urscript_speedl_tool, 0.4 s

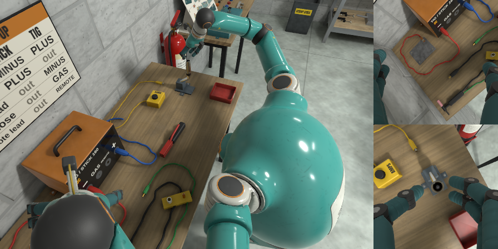R -13 607 918, -29 89 34, 75 -1 66, 34, tips 0 -25 145, 12 25 146, -12 25 146. L -222 417 149, -45 80 41, 88 31 36, 126, tips 0 75 145, 12 -74 147, -12 -74 147. Base. Camera 840, -3 78 63, 100 3 0

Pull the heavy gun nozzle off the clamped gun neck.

speedl(in_tool([-0.016, 0.000, 0.072, -0.01, -0.82, -0.01]), a=5) # right
rq_move(185) # right
set_thumb([0.000, -0.010, 0.004]) # right
set_index([0.000, 0.007, 0.004]) # right
set_middle([0.000, 0.007, 0.004]) # right
speedl(in_tool([0.000, 0.000, 0.000, 0.00, 0.00, 0.00]), a=5) # left
rq_move(0) # left
set_thumb([0.000, 0.000, 0.000]) # left
set_index([0.000, 0.000, 0.000]) # left
set_middle([0.000, 0.000, 0.000]) # left
set_base([0.000, 0.000, 0.000])
